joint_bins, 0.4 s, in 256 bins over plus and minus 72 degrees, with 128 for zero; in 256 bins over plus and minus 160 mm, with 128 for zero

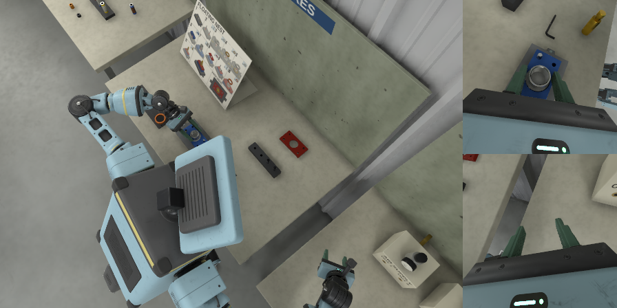R joints 103 85 -58 107 -77 64 -15, 531 -415 123, 52 39 -76, 59 -81 0, 58. L joints 105 108 -76 135 -50 52 -56, 348 317 74, 27 -69 -67, -93 -36 0, 47. Torso joints 337. Base. Camera 210 -311 1390, 16 33 -93, 85 -53 -4

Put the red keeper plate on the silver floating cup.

128 128 128 128 128 128 128 134 129 128 132 128 130 131 131 112 128 128 128 128
